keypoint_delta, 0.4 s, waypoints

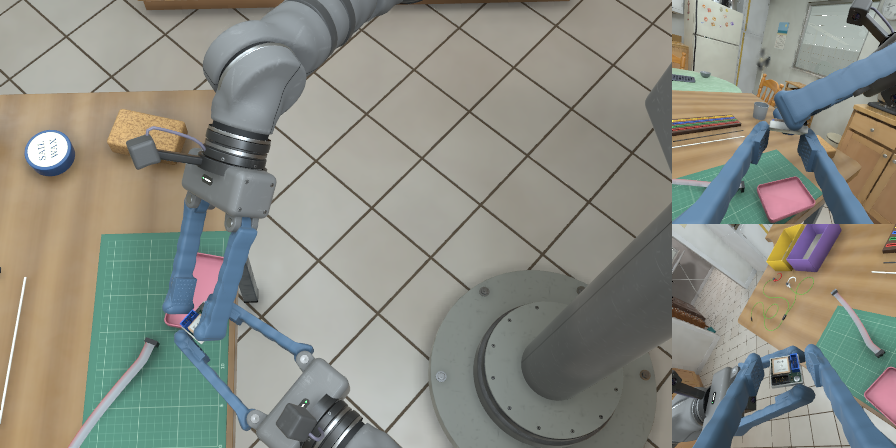R -139 733 217, -26 55 -79, -63 52 57, 49. L -134 766 212, -77 3 64, 63 -8 77, 34. Camera 1808, 1 92 40, 100 -1 0

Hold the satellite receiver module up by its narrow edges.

R496481516502503500501502500 L500500500494500492507499507
